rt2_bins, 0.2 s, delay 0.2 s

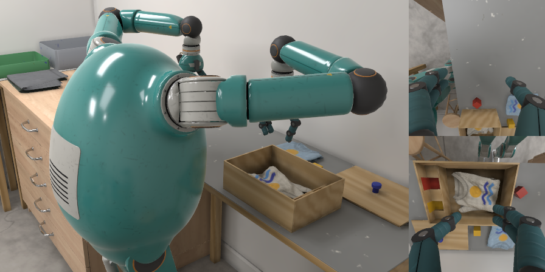R 349 -146 196, 1 -1 -100, -7 100 -1, 56, tips 0 -37 145, 12 36 147, -12 36 147. L 340 263 197, 0 0 -100, 100 -8 0, 105, tips 0 62 146, 12 -60 147, -12 -61 147. Base. Camera -504 -937 677, 55 73 -40, 80 -60 1

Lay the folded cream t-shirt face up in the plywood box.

0 126 121 127 128 128 145 187 128 132 126 128 127 127 128 127 127 128 128 128 128 128 128 41 128 128 128 128 128 128 128 128 128 128 128 128
